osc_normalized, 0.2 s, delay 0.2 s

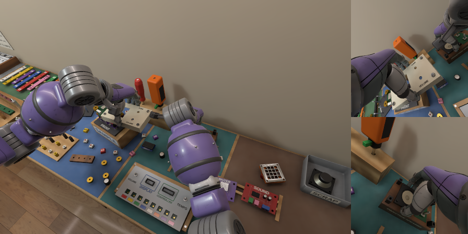R 591 1 63, 0 1 -100, 100 6 0, 55, tips 15 10 124, 24 80 125, 6 80 126, -10 43 56. L 484 164 187, 1 14 -99, -100 0 -1, 75, tips 14 -3 125, 21 -93 126, 3 -92 125, -13 -91 121. Base. Camera 182 -197 630, 58 36 -74, 45 -89 -7

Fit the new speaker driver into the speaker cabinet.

[0.000, 0.000, 0.002, 0.000, 0.000, 0.000, 0.15, -0.003, -0.089, 0.012, 0.008, 0.042, 0.006, 0.002, 0.038, 0.007, 0.000, 0.000, 0.000, 0.000, 0.000, 0.000, 0.000, 0.000, 0.000, -0.25, 0.000, 0.000, 0.000, 0.000, 0.000, 0.000, 0.000, 0.000, 0.000, 0.000, 0.000, 0.000, 0.000, 0.000, 0.000]
